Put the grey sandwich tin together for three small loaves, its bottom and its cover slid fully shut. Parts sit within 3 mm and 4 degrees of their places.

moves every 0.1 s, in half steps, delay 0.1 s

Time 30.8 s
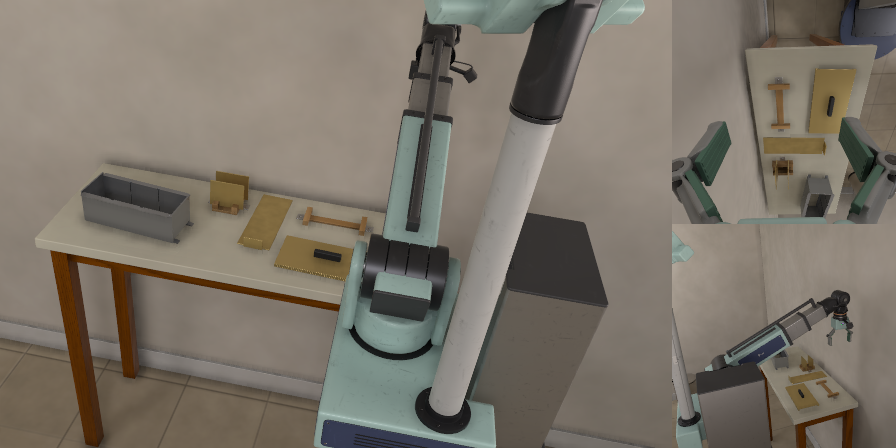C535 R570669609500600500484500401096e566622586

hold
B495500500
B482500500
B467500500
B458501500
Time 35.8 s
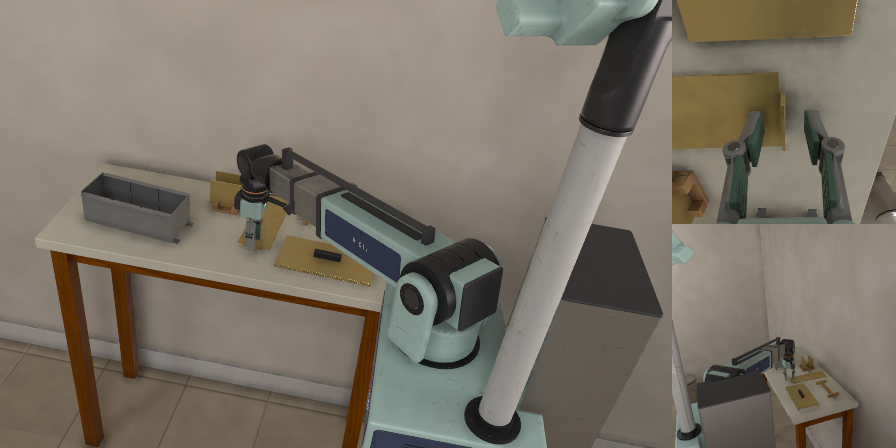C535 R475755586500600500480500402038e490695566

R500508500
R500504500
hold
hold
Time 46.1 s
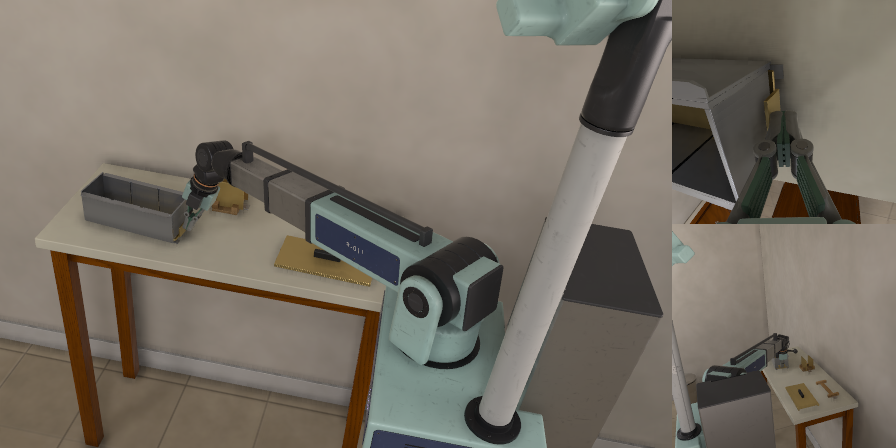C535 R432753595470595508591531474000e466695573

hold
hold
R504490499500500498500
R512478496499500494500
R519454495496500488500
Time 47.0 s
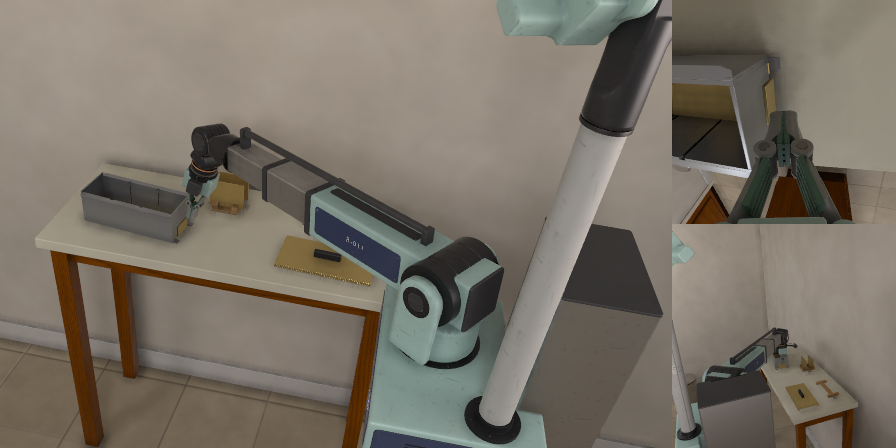C535 R436739594482598505594519473000e463680574

R516430512495518483500
R518450524496534488500
R522462537497548492500
R527472555497566496500
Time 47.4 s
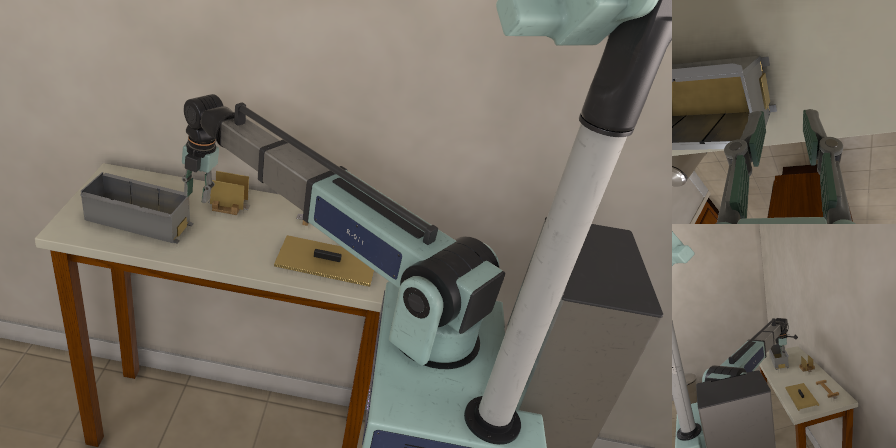C535 R440727597493600503591508459036e461670578

R530480564497580496500
R531488572495590497500
R532496574495592497500
R532504574496592499500
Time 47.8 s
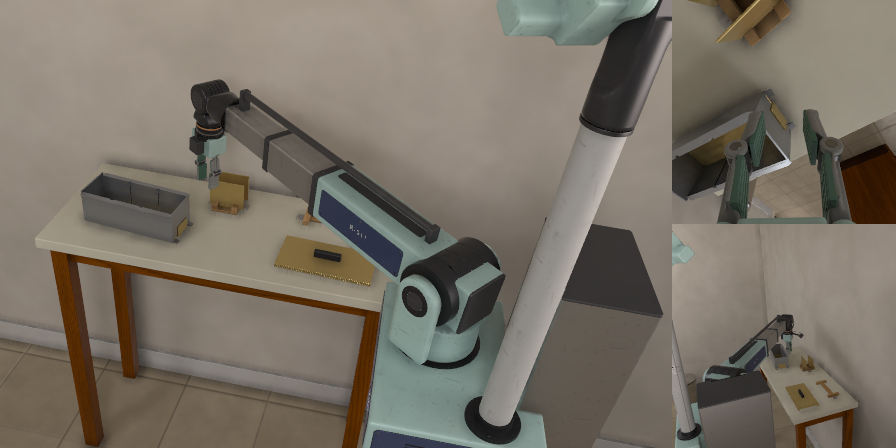C535 R445723608497600503561505421036e463668589

R532510574496592499500
R529520568496586499500
R526528563496578499500
R519538546496560499500
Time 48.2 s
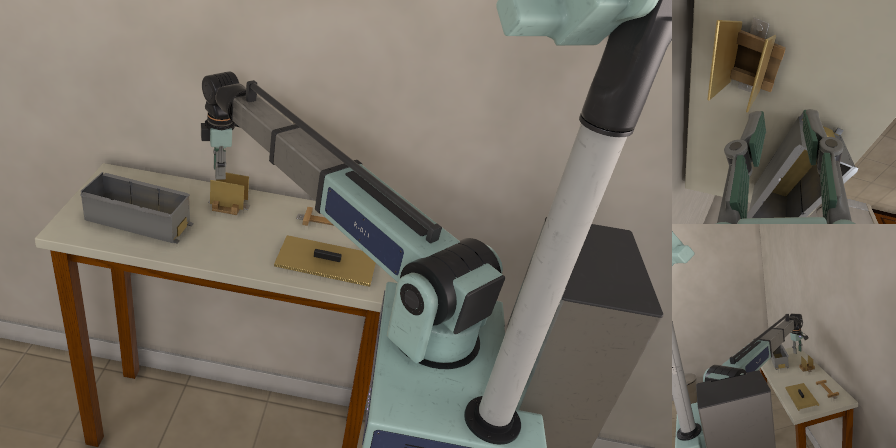C535 R450726621499600502509502400036e466670602

R515546532498542498500
R507544517498524500500
R504538510
R501524504
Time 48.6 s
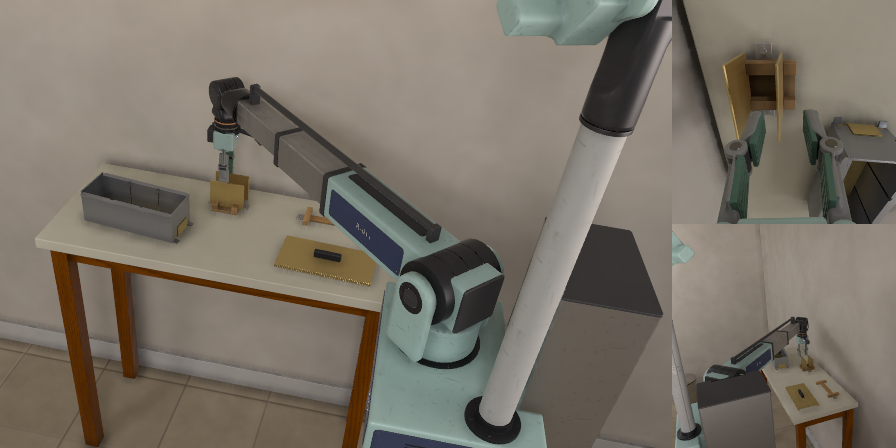C535 R453733627500600500485500401036e467676606

hold
hold
hold
R502504500
R502512500
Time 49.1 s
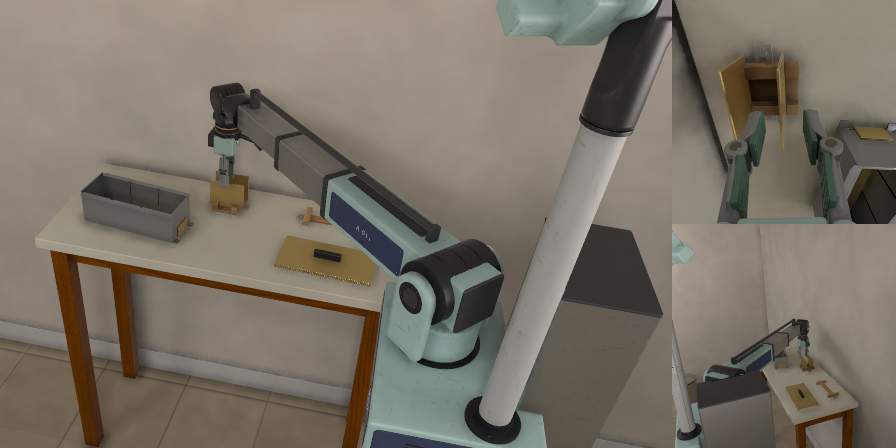C535 R453736627500600500484500401036e467678607

R502522500
R500530500
R500528500
R500522500500500500464
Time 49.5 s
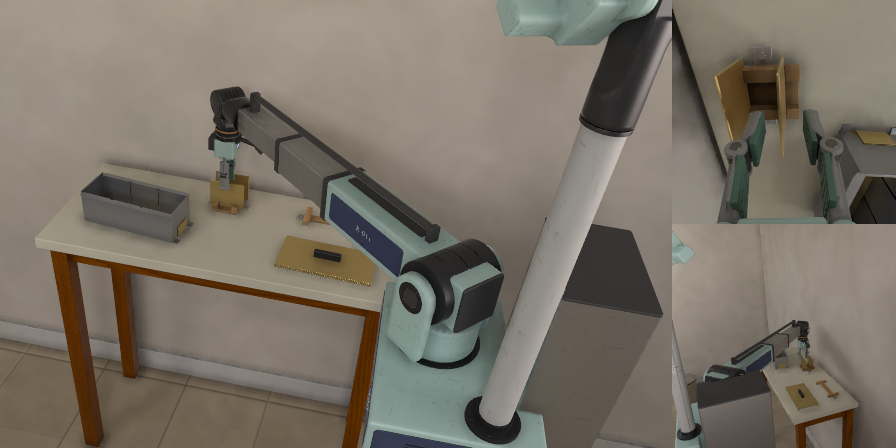C535 R453740627500600500484500401036e468682607

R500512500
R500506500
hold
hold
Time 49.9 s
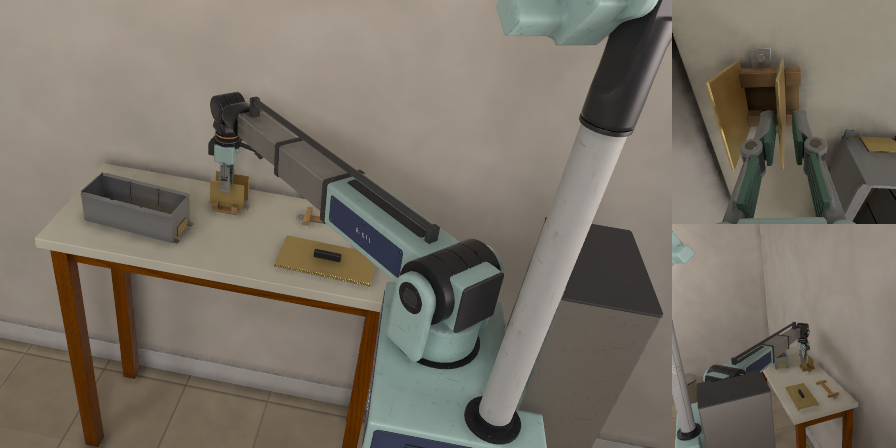C535 R453742627500600500484500401002e468684607

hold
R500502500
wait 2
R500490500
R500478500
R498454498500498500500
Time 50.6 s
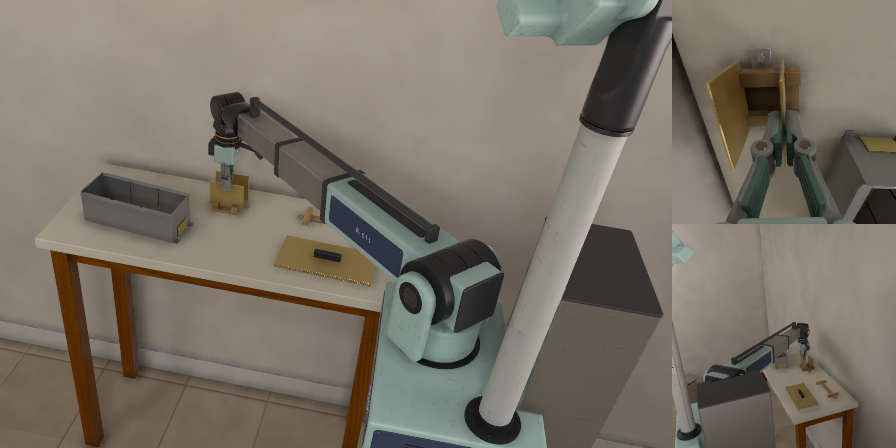C535 R453742627500600500484500401002e467684607

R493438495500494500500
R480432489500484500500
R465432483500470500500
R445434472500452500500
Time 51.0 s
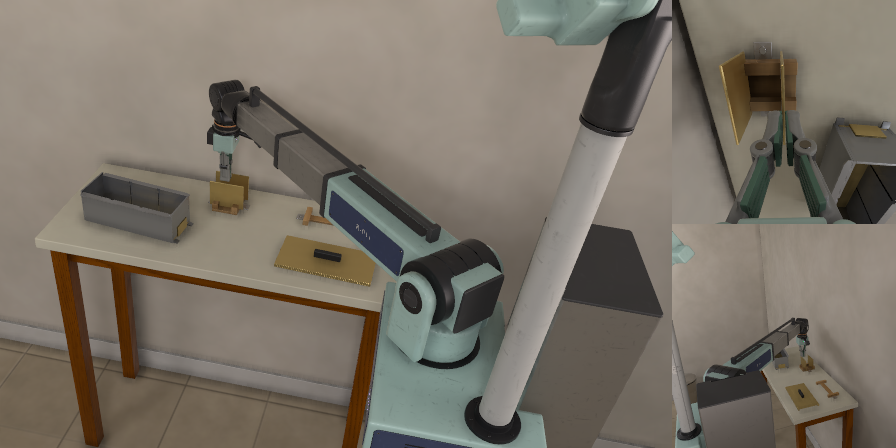C535 R451730626500600500490500401000e465672605

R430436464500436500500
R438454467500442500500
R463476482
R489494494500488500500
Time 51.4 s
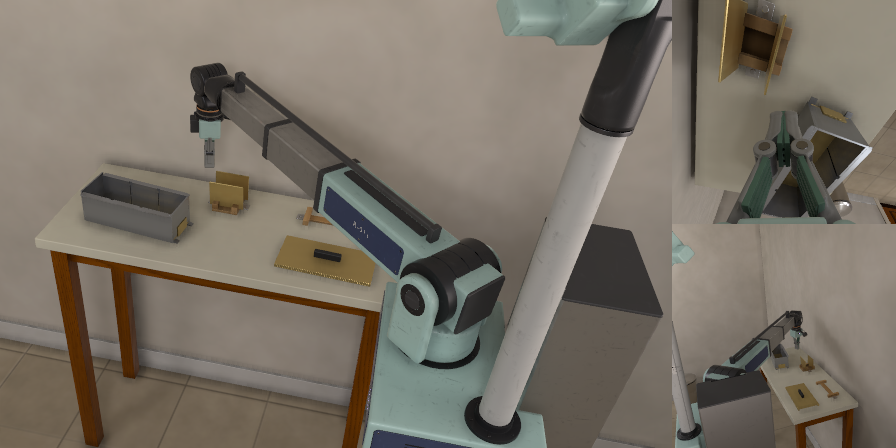C535 R440720620500600500524500403000e456664601

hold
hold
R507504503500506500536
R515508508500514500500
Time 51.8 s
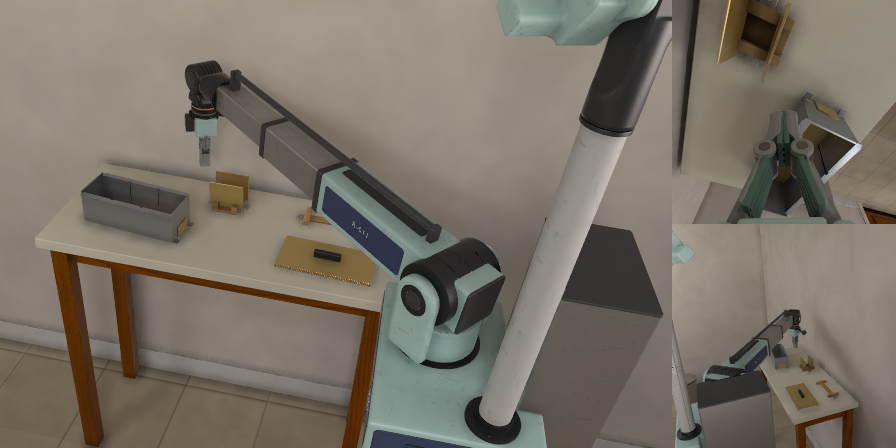C535 R440720620500600500526500403000e456665601

R529516516500526500500
R542524522500538500500
R553534528500546500500
R555542528500548500500
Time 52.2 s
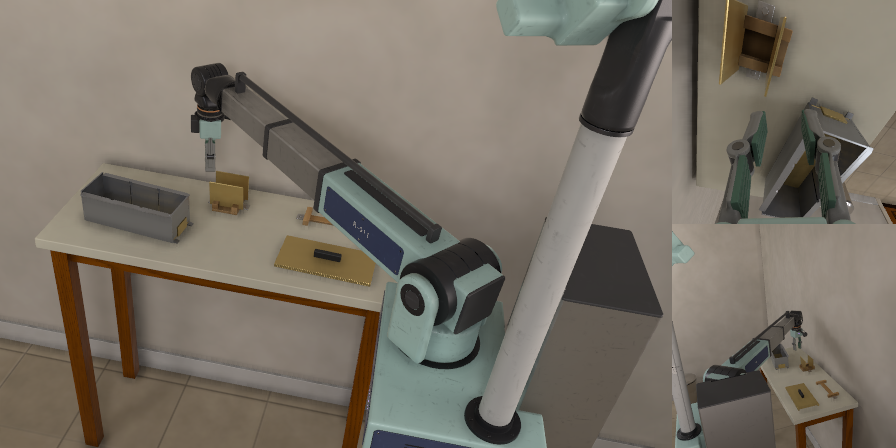C535 R444722622500600500513500401036e459667603

R544548523500540500500
R531550515500528500500
R515546508500514500500
R507536503500506500500
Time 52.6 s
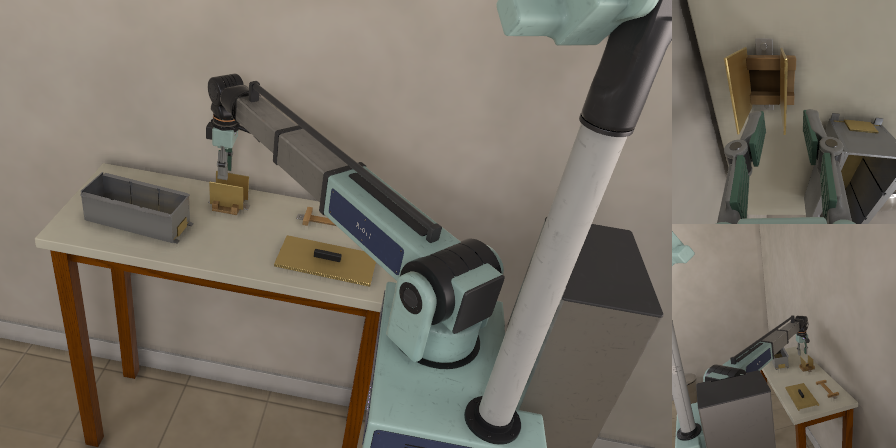C535 R453732627500600500486500401036e467676606

R502524502
hold
hold
hold
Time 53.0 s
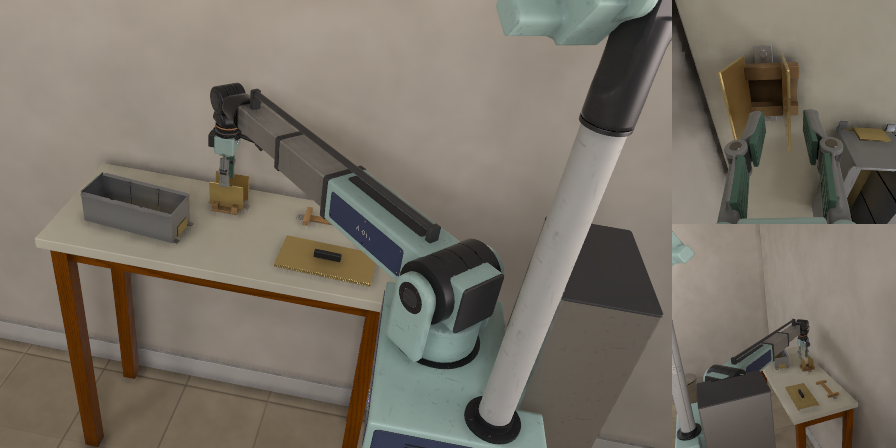C535 R453736627500600500484500401036e468678607

R500504500
R500510500
R500522500
R500530500
R500528500
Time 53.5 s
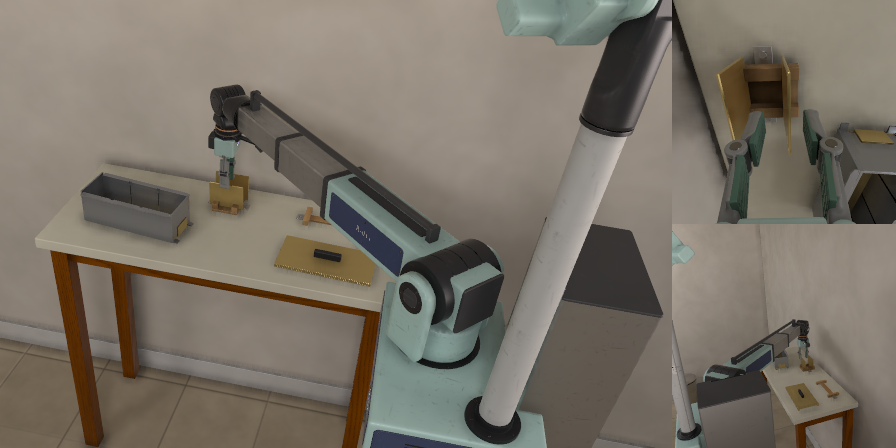C535 R453737627500600500484500401036e468680607

R500522500500502500464
R500512500
R500506500
hold
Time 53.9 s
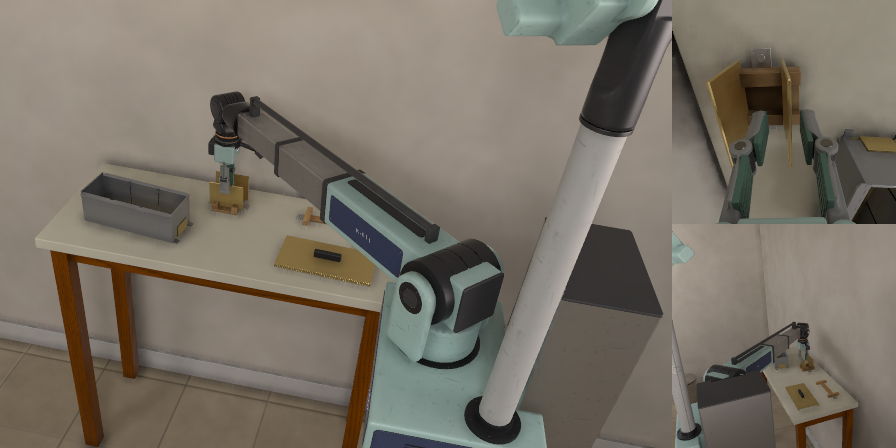C535 R453742627500600500484500401009e468684607

hold
hold
hold
R500490500
R500478500
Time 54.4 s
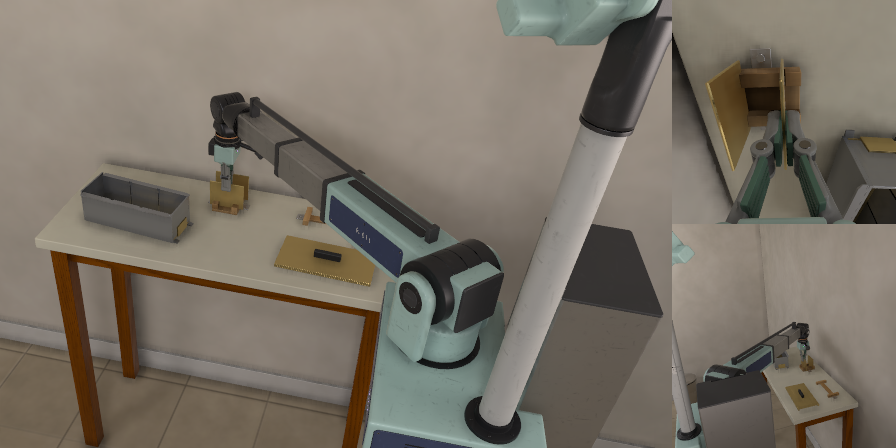C535 R453742627500600500484500401002e468683607

R498454500500498500500
R493438497500494500500
R480430491500484500500
R467432483500470500500
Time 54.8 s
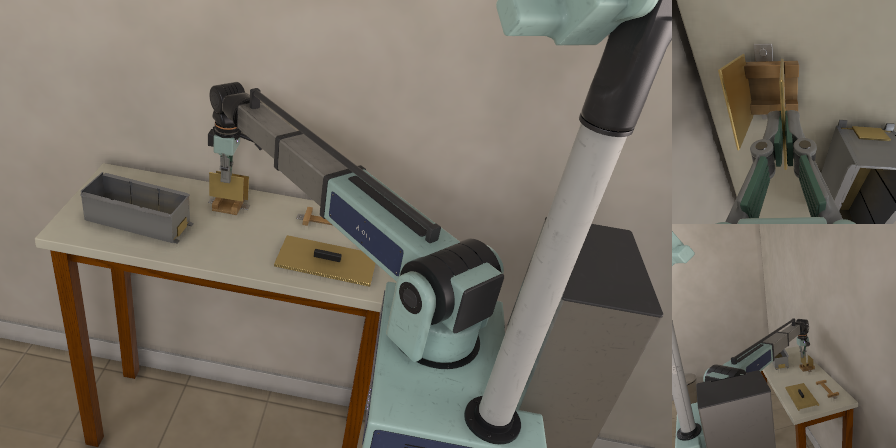C535 R452732627500600500488500401002e466675606

R447436474500452500500
R430438464500436500500
R416442456500424500500
R409448451500418500500
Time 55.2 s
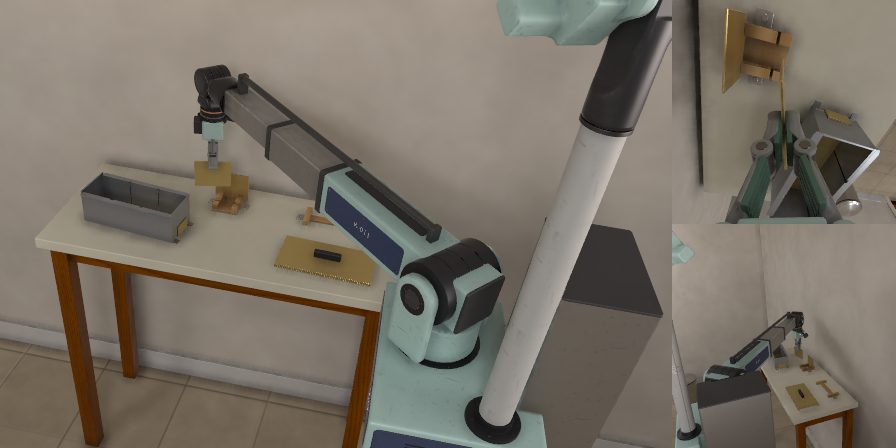C535 R440720621500600500524500403002e456665601

R407458450500414500500
R405468448500412500500
R405476448500414500500
R409484449500416500500
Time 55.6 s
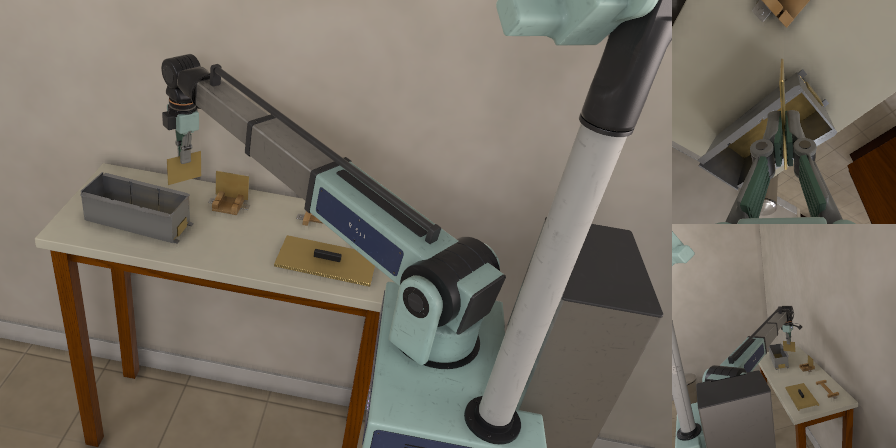C535 R426714613500600500565500424002e445660596

R418496454500424500500
R429508460498434500500
R447524470498450500500
R462534480500464502500
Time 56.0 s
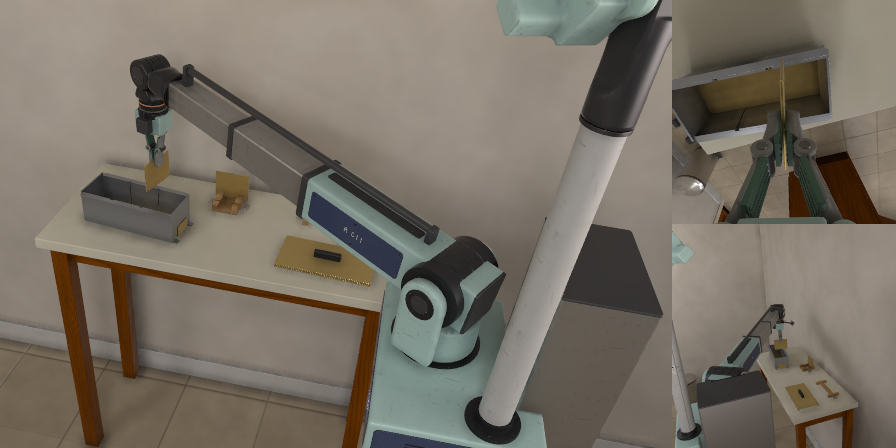C535 R410715604501600500593499465002e428660588

R480536487500480502500
R491530493
R498520500
hold
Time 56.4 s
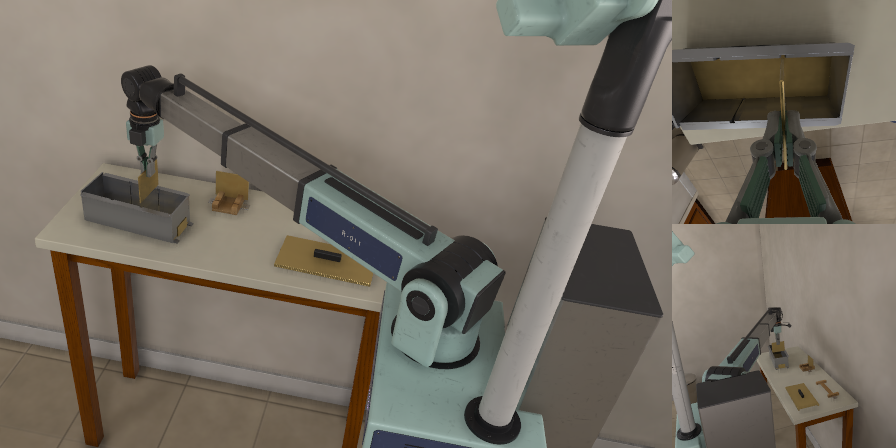C535 R407720602500600500596500473002e426665586

hold
R502500500
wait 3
R500504498
R500510498
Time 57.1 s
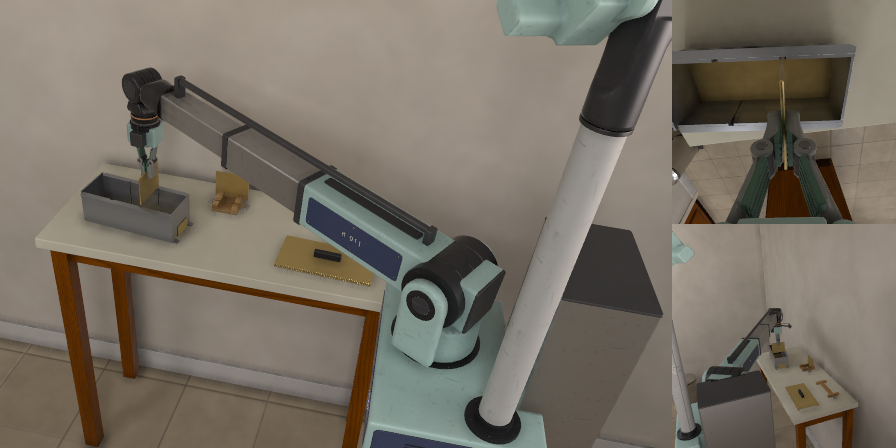C535 R408721602500600500596500473002e427665586

R500516498
R500516500
R500512500
hold
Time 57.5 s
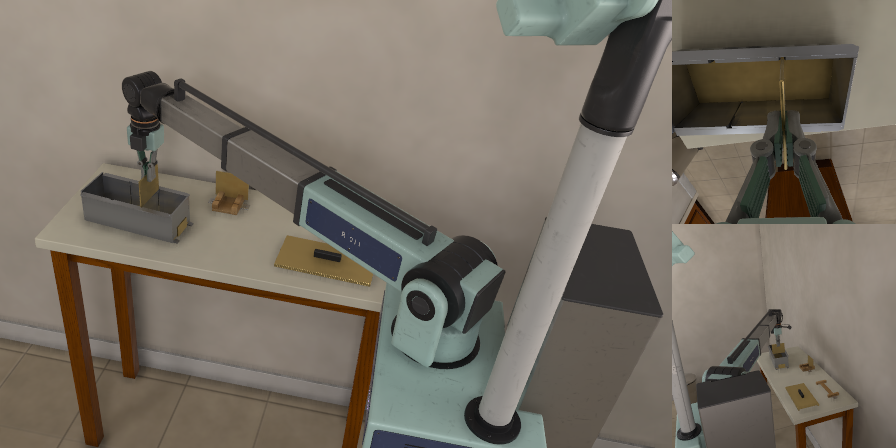C535 R408723602500600500596500473002e427667586

hold
hold
R500510500
R500524500
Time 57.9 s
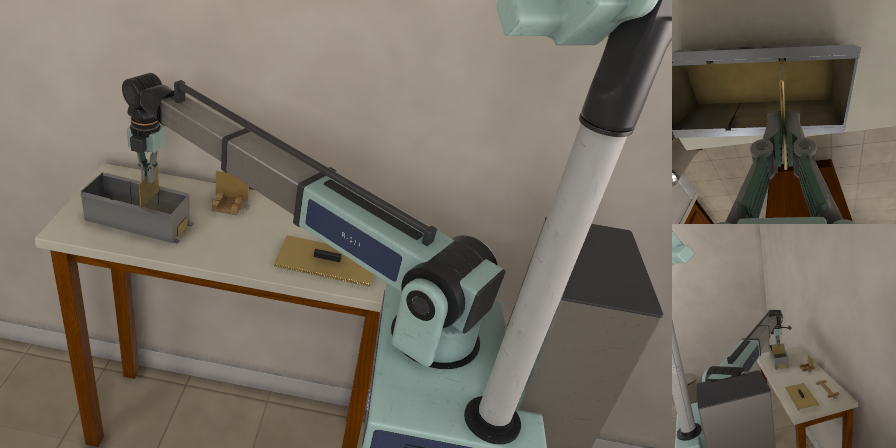C535 R408724602500600500596500473002e427668586

R500546500
R500562500
R500570500
R500564500
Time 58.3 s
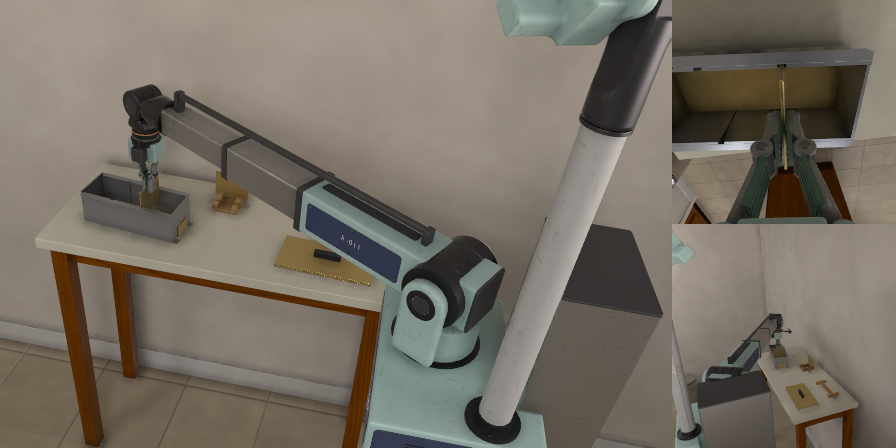C535 R408734602500600500596500473002e427677586

R500550500
R500534500
R500518500
hold
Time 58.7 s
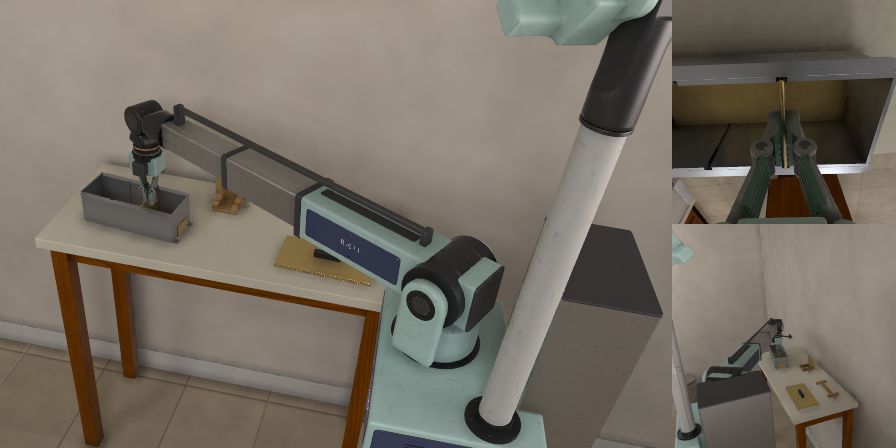C535 R408741602500600500596500473002e427683586

hold
hold
R500500500500500500512
hold
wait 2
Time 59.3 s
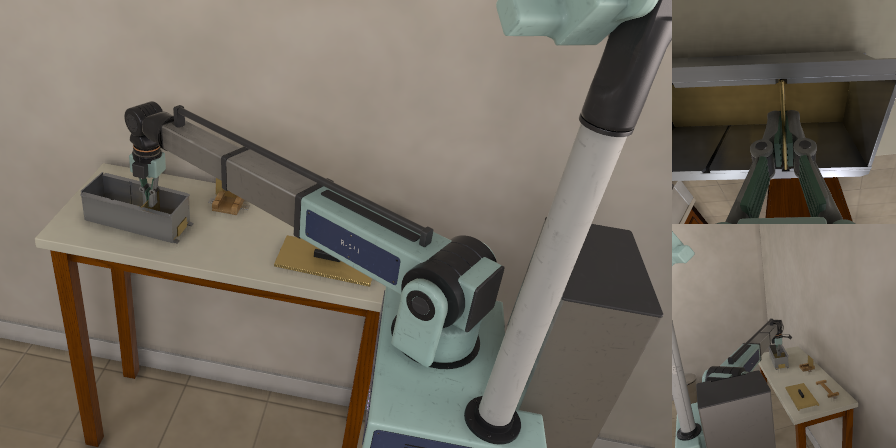C535 R408742602500600500596500473018e427684586

hold
hold
R500494500
R500482500
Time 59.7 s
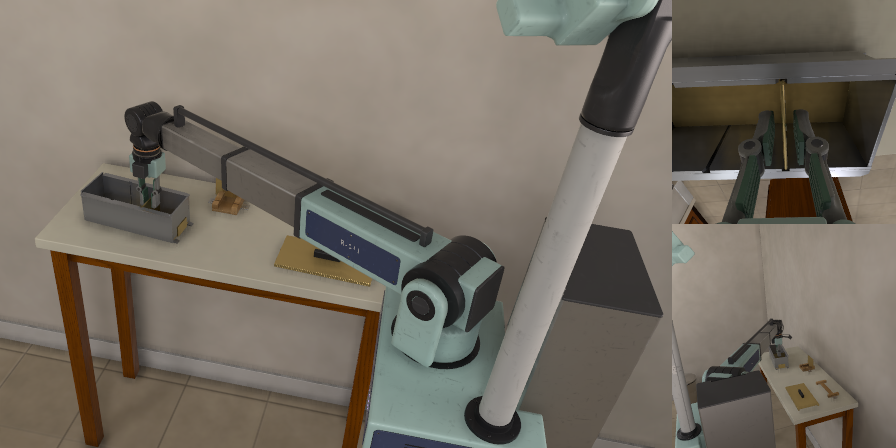C535 R408742602500600500596500473018e427684586

R502462500500502498500
R504440501500504498500
R511432508500510500518
R523436519500520500500
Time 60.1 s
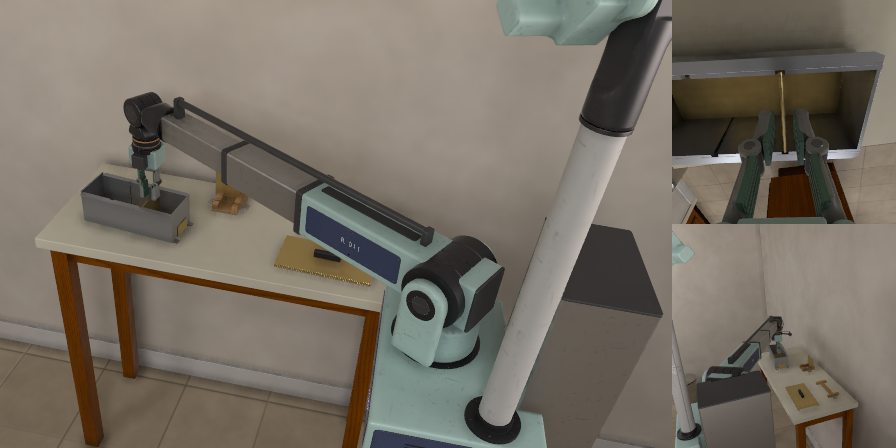C535 R408732603500600500596500470019e427675586

R541450532500536500500
R558460546500552500500
R576468559500568500500
R592476571500580500500
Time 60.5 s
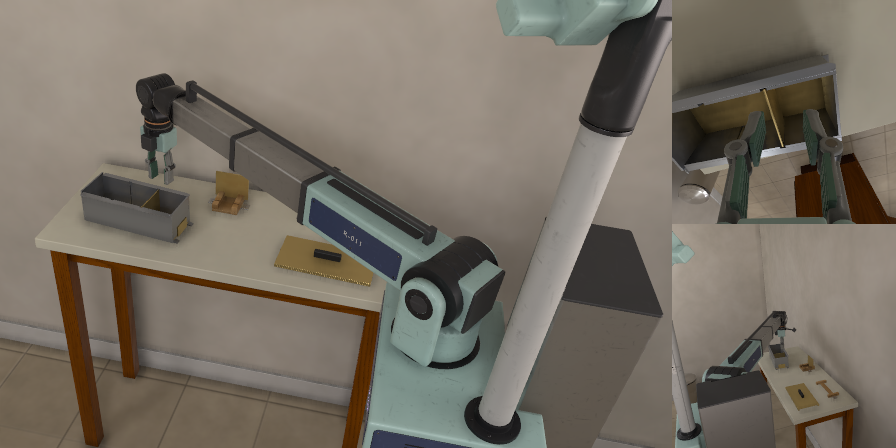C535 R418724610500600500583500444036e436668593

R599484578500586500500
R604492581500590500500
R604502581500590500500
R601510579500590500500
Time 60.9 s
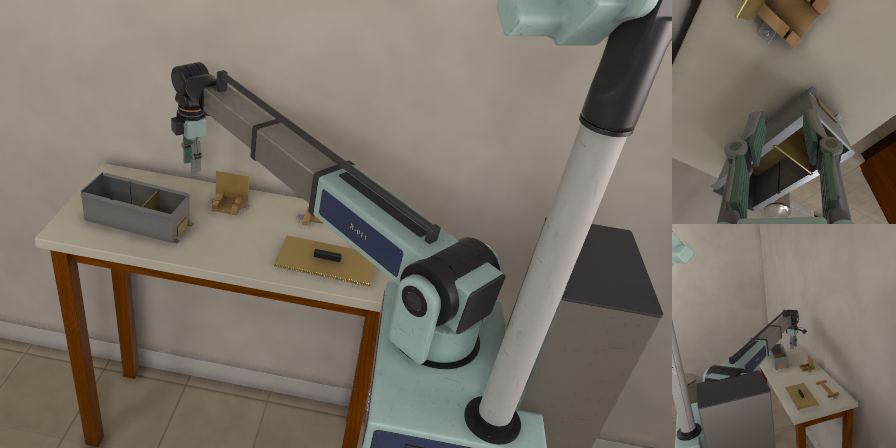C535 R436722625500600500541500409036e452667606

R594520572500582500500
R583528564502572498500
R565536551502558498500
R546546535502542498500
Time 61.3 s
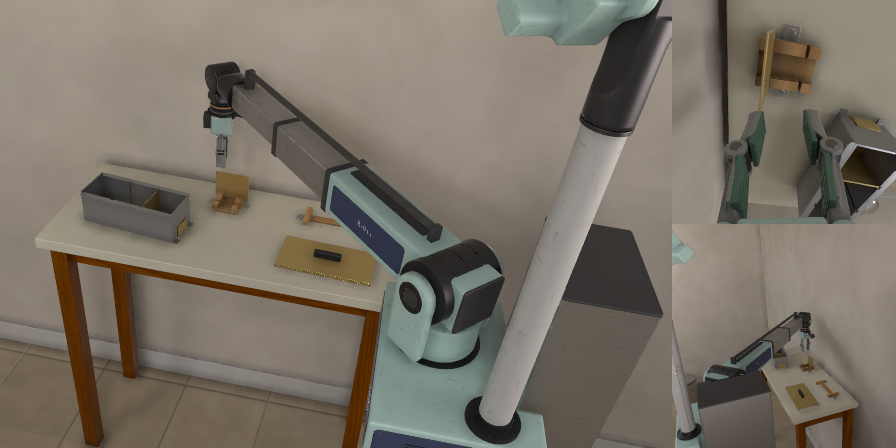C535 R451727637500600500495500400036e465671616

R528548522500526500500
R514544512
R505530505
R502518500
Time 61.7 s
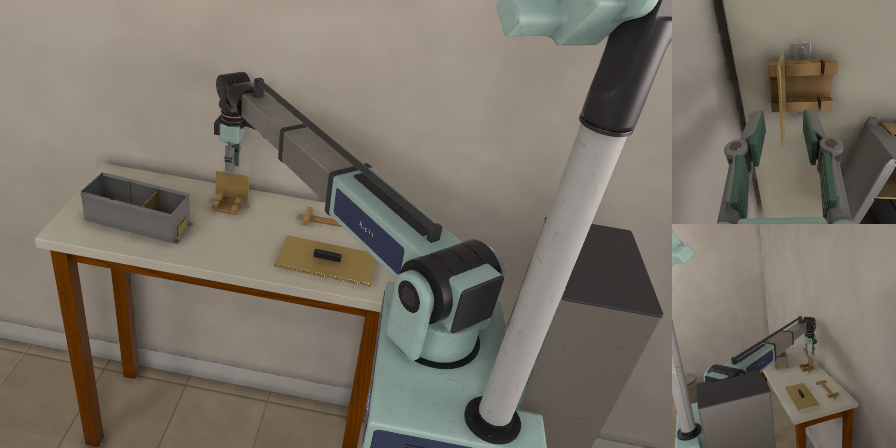C535 R455735640500600500484500401036e469678619

hold
hold
hold
R498504500
R498510500
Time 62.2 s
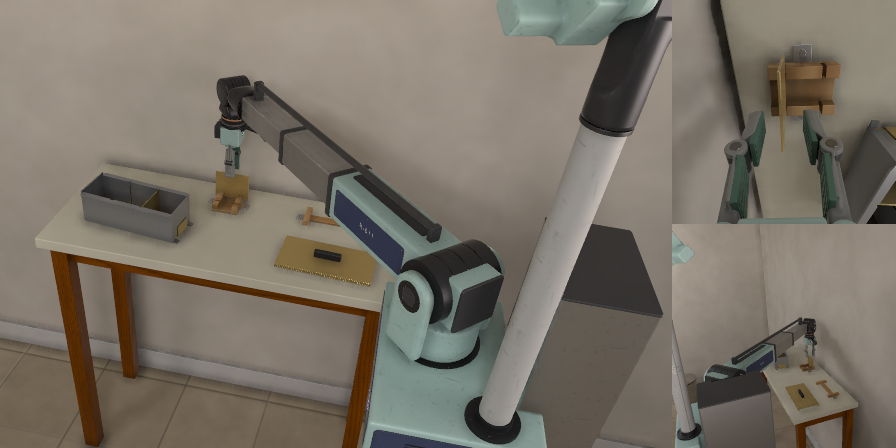C535 R455736640500600500484500401036e469678618

R500522500
R500530500
R500528500
R500522500500500500464
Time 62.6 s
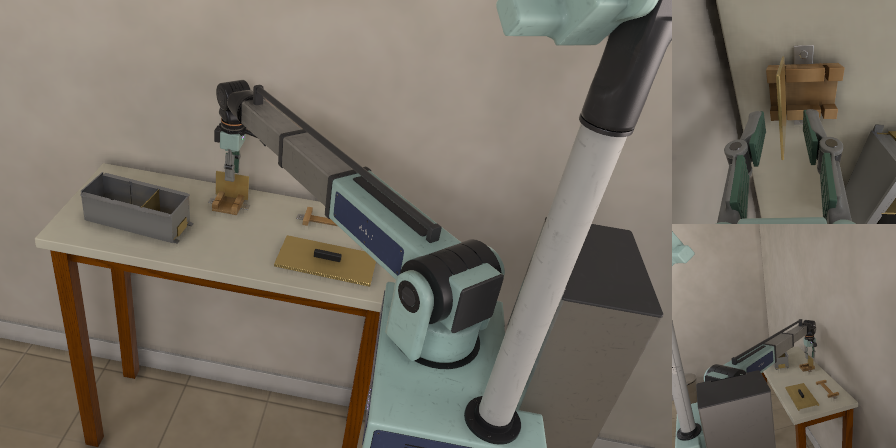C535 R455740640500600500484500401036e469681618

R500514500
hold
hold
hold
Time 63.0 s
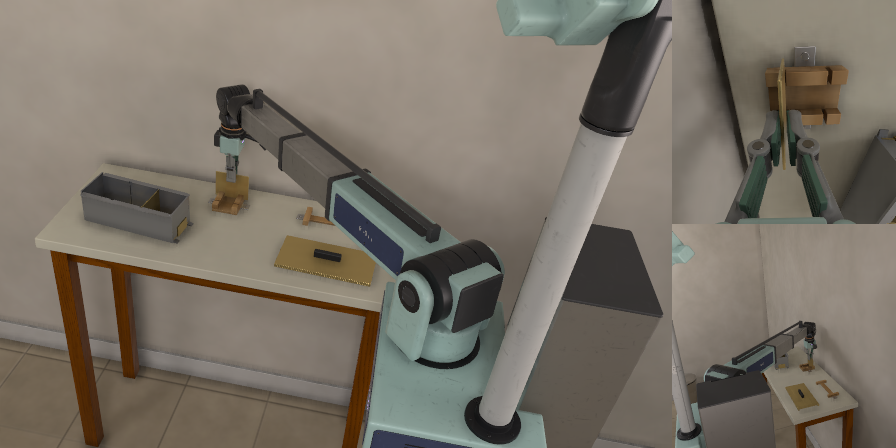C535 R455742640500600500484500401002e469684618

hold
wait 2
R500488500
R500474500
R496450499500498500500
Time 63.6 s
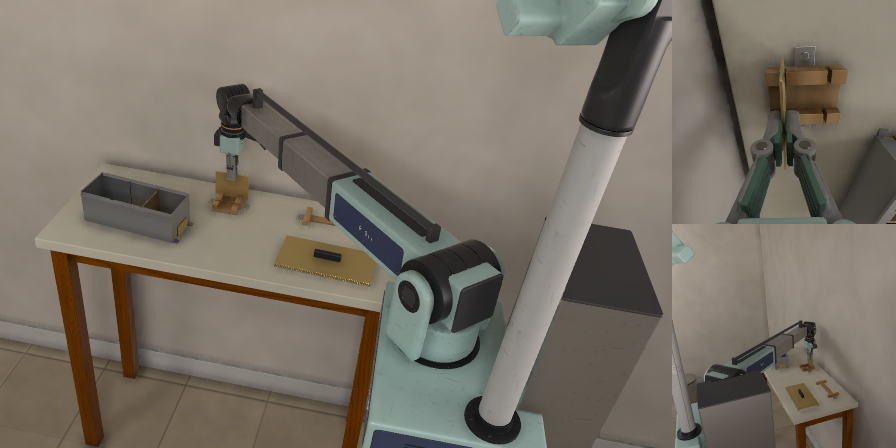C535 R455740640500600500484500401002e469682619

R489434494500492500500
R467426485500480500500
R445426474500466500500
R417434462500450500500
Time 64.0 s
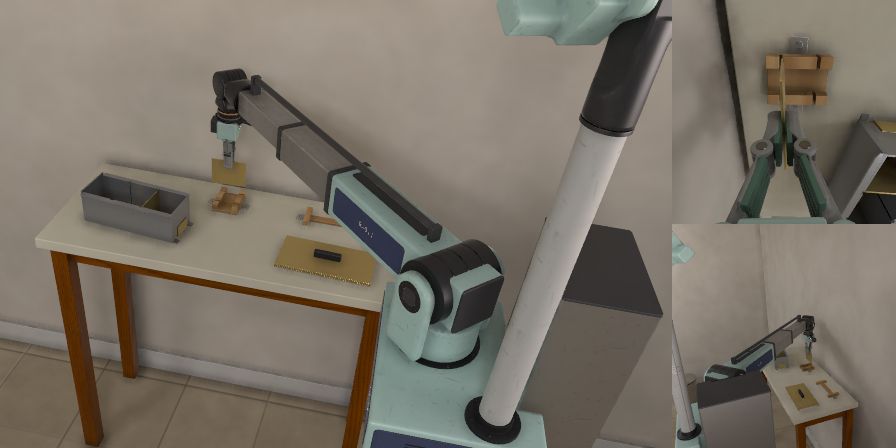C535 R450728637500600500495500400002e464671616

R395438452500436500500
R380446444500426500500
R373450439500420500500
R369460437500418500500
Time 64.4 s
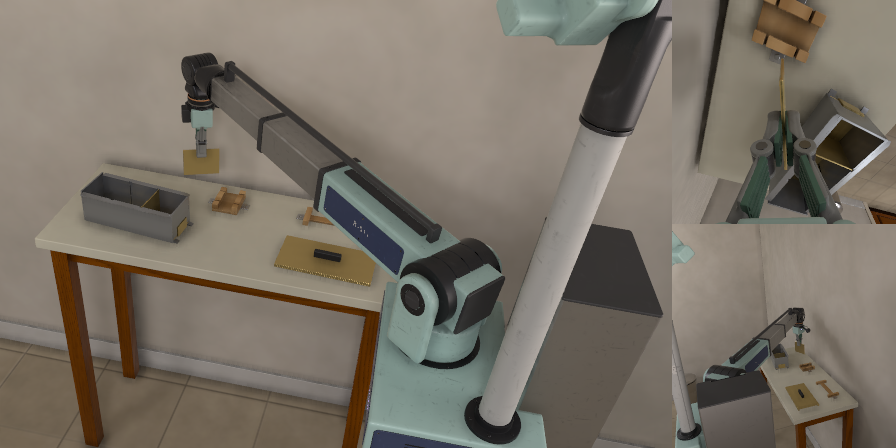C535 R433718629500600500531500405002e451664611

R367466436500416500500
R365474436500416500500
R367484438498418500500
R380498442498424500500
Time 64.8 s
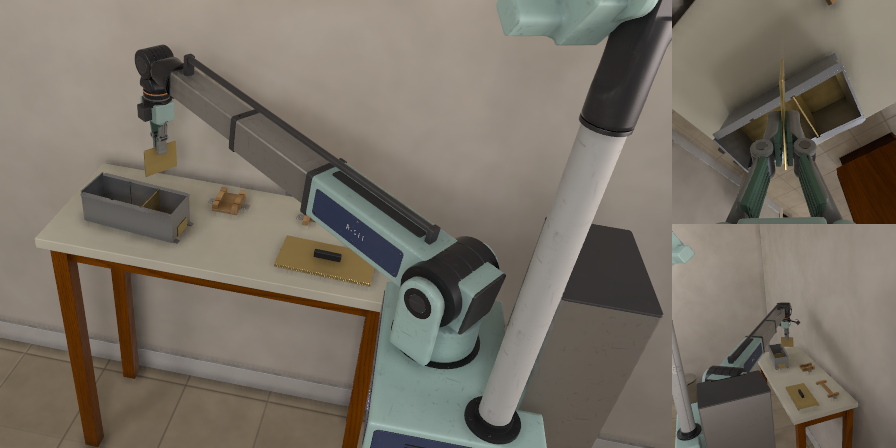C535 R409712617500600501575500434002e429658601

R395510450500434500500
R421526462500450502500
R445538474500466502500
R470540487500480500500
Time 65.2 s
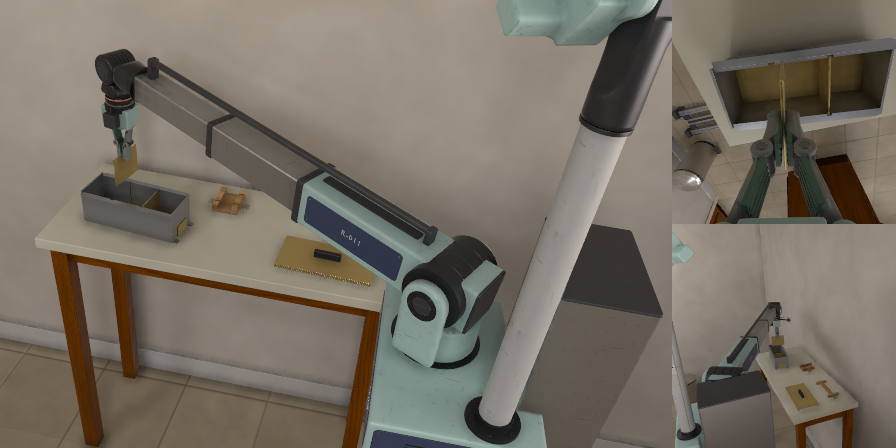C535 R390716608500600500595500469002e409661593

R487534494
R498522498
hold
R500502500
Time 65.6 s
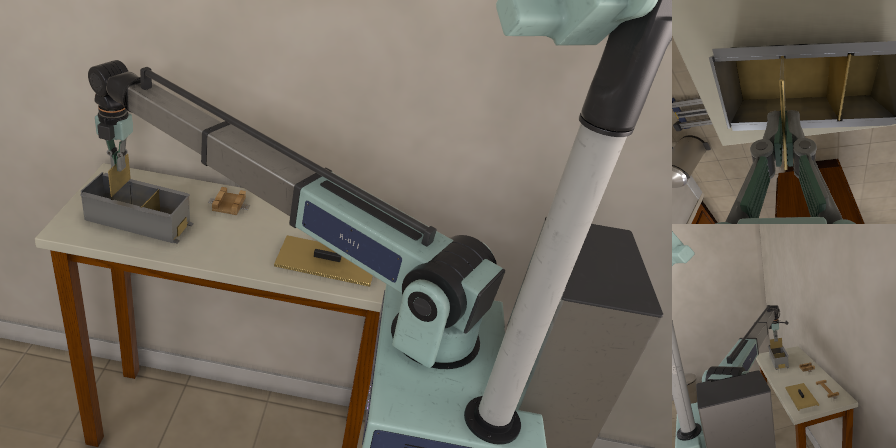C535 R388721608501600500596500473002e408665592

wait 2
R500506498
R500512498
R500516498
R500516500
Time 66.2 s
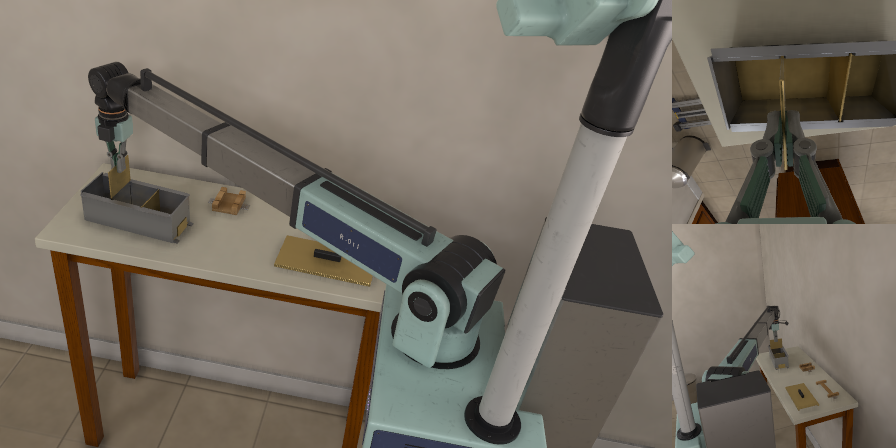C535 R388722607501600500596500473002e407667592

R500510500
hold
hold
R500500498498500502500
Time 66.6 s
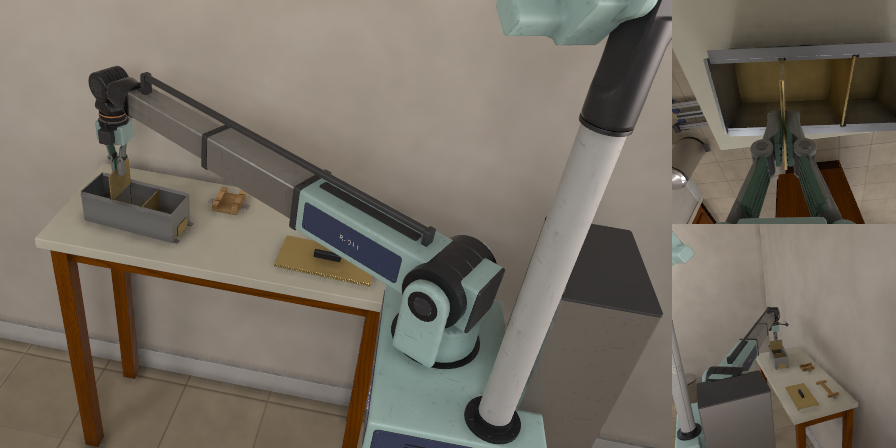C535 R388724607501600501596500473002e407668591

hold
hold
R498512498
R500526498
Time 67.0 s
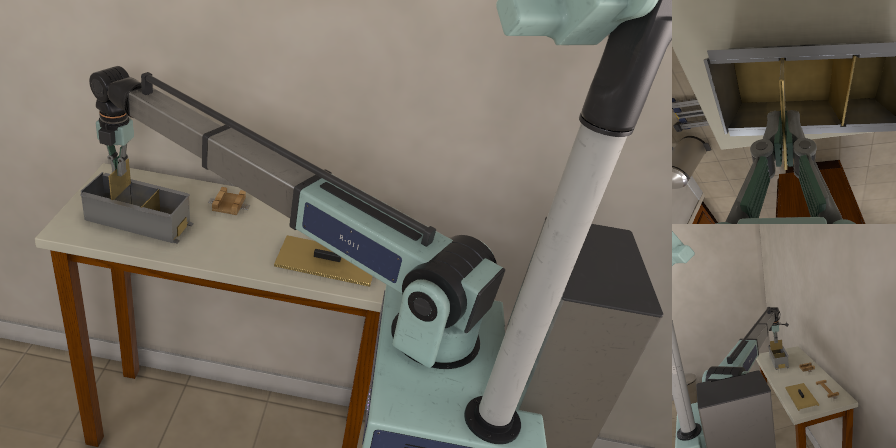C535 R388724608500600501596500473002e408668592

R500548498
R500564498
R500570500
R500566500
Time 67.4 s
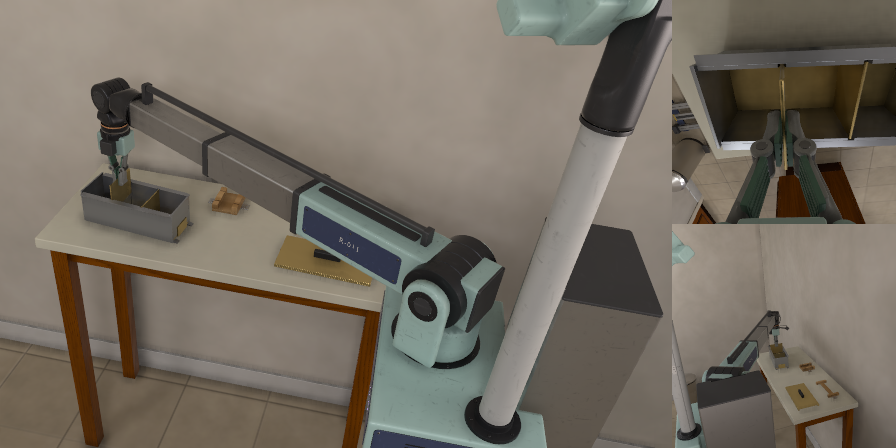C535 R388734608500600500596500473002e408677592

R500552498
R500534498
R500518498
hold
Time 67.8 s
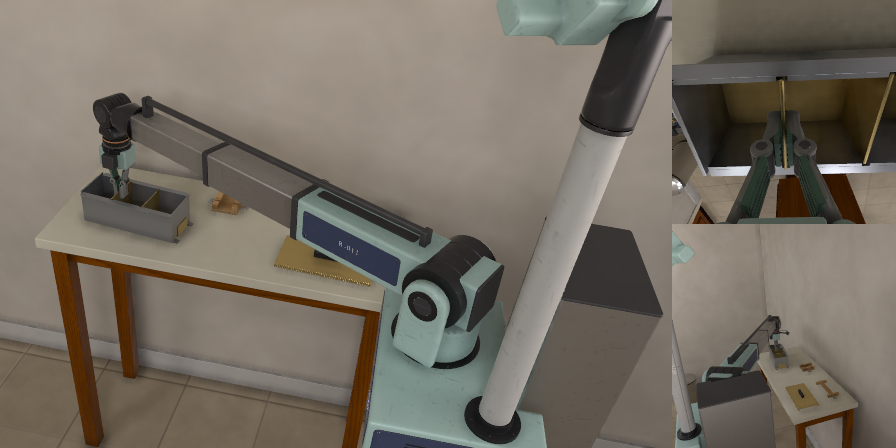C535 R388741608500600500596500473002e408683592

hold
hold
R500500498500500498512
hold
hold
